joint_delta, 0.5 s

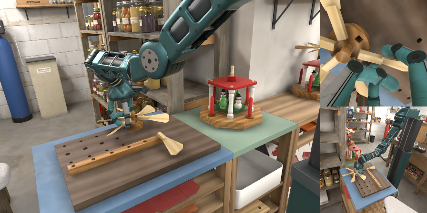R joints -30 41 50 -40 -94 -92, 549 189 862, -5 -2 -100, -49 87 0, 35, tips 0 29 107, 21 12 153, -21 12 153. Torso joints 722. Base. Camera -216 317 1213, 88 -30 -36, -35 -94 -6

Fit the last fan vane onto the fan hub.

R498472607491457433499i500499500m501500500 B500500500
